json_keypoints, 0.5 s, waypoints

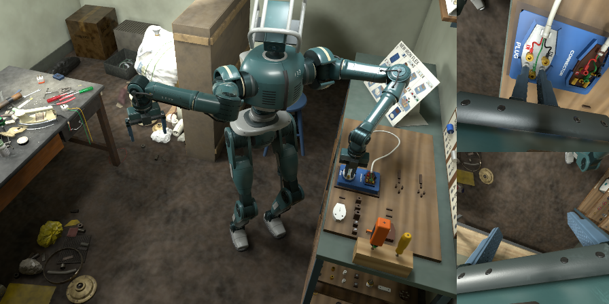R 164 -571 345, 0 0 -100, 0 100 0, 110. L 413 203 79, 1 0 -100, 61 80 1, 15. Base. Camera 1252 -659 1253, -68 25 -69, 35 94 0
{"right": {"points": [163.7, -571.1, 465.0, 163.7, -636.1, 345.1, 163.7, -506.1, 345.0]}, "left": {"points": [410.9, 202.8, 199.0, 423.4, 216.8, 79.2, 401.9, 188.6, 78.9]}, "base": [0.0, 0.0, 0.000]}

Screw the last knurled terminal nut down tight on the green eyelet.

{"left": {"points": [413.6, 201.1, 202.0, 419.0, 218.1, 82.0, 411.2, 183.5, 82.0]}, "base": [-0.1, 0.0, 0.000]}
